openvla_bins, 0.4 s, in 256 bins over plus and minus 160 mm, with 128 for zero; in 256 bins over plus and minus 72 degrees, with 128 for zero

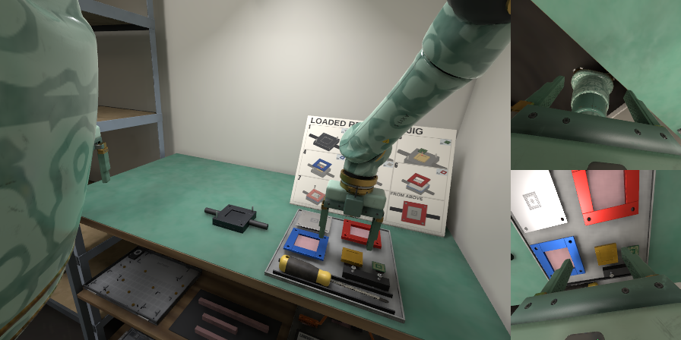R 199 149 542, -5 94 34, 93 17 -33, 89. L -419 17 583, -5 94 34, 99 1 12, 110. Base. Camera 1190, 5 -94 -35

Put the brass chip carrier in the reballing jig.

138 132 116 128 130 129 113 128 128 128 128 128 128 255 128 128 128
